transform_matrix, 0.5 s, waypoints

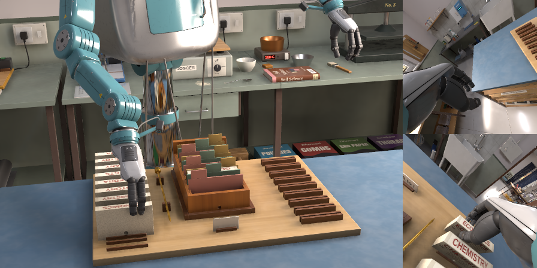R 519 -422 91, 0 0 -100, 88 -48 0, 25, tips 16 26 125, 21 66 125, 4 66 125. L 423 401 281, 0 0 -100, -100 0 0, 29, tips 15 -25 124, 21 -69 125, 4 -69 125. Base. Camera 1504 -1012 690, -73 58 -36, 63 78 -3
right matrix: 0.481 0.877 0.001 0.519 0.877 -0.481 -0.001 -0.422 0.000 0.001 -1.000 0.091; gripper: 0.025; thumb: 0.016 0.026 0.125; index: 0.021 0.066 0.125; middle: 0.004 0.066 0.125
left matrix: 0.002 -1.000 0.004 0.423 -1.000 -0.002 0.000 0.401 0.000 -0.004 -1.000 0.281; gripper: 0.029; thumb: 0.015 -0.025 0.124; index: 0.021 -0.069 0.125; middle: 0.004 -0.069 0.125
base: 0.000 0.000 0.000

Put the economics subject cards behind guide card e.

right matrix: 0.481 0.877 0.001 0.519 0.877 -0.481 0.000 -0.422 0.000 0.001 -1.000 0.091; gripper: 0.000; thumb: 0.018 0.059 0.113; index: 0.020 0.045 0.119; middle: 0.004 0.054 0.122
left middle: 0.004 -0.068 0.125
